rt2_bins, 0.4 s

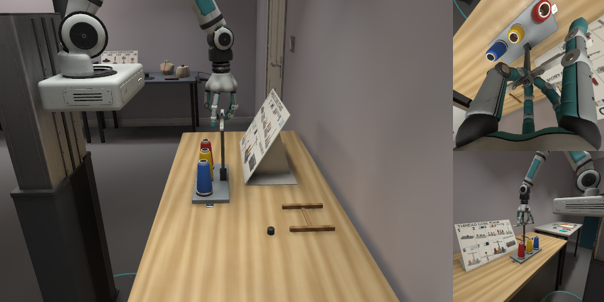R 433 136 260, 1 0 -100, 100 -1 1, 18, tips 0 -17 145, 95 -31 143, 10 13 145, -10 14 145, -89 -29 145. Base. Camera 420 -960 589, 2 92 -39, 100 -3 -2

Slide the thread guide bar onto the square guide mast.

0 128 128 125 128 128 128 250 128 128 128 128 128 128 128 129 129 128 128 129 128 128 128 128 128 128
